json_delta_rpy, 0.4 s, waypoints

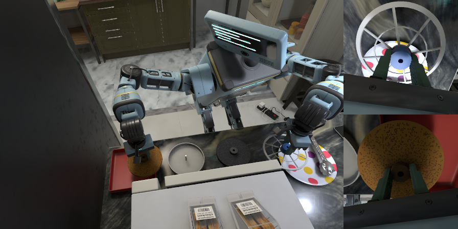R 329 -614 950, 0 0 -100, 0 -100 0, 33. L 529 -51 981, 0 0 -100, -90 43 0, 34. Base. Camera 783 -581 1703, -64 16 -75, 34 94 -8

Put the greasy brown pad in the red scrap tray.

{"right": {"position": {"x": -5.6, "y": -29.5, "z": -6.0}, "rotation": {"roll": -0.2, "pitch": 0.1, "yaw": 0.0}, "grip": 0.23}, "left": {"position": {"x": 0.0, "y": 0.3, "z": 0.2}, "grip": 0.22}, "base": {"forward": -0.2, "left": -0.1, "turn_left": 0.0}}
